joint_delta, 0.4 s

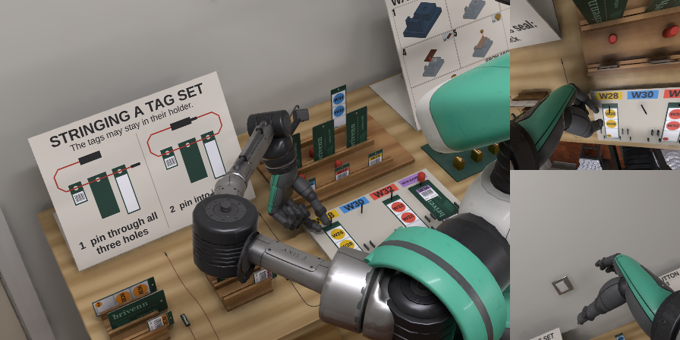R joints 95 83 -41 140 -128 75 -58, 457 -236 1324, 80 49 -34, 59 -75 31, 96, tips 15 -12 123, 21 106 124, 4 106 125, -13 107 122, -28 104 102. L joints 99 21 -102 84 109 -90 75, 405 12 894, -82 -13 -55, -52 -23 82, 5, tips 15 -32 125, 16 -61 126, 7 -43 74, -10 -41 65, -22 -40 58. Torso joints 237. Camera -266 766 1995, 54 -49 -69, -71 -70 -7

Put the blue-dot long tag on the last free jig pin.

R499501500500500499500500 L557508525528512495503503t500502500i499498500m500500500r500501501l501501501
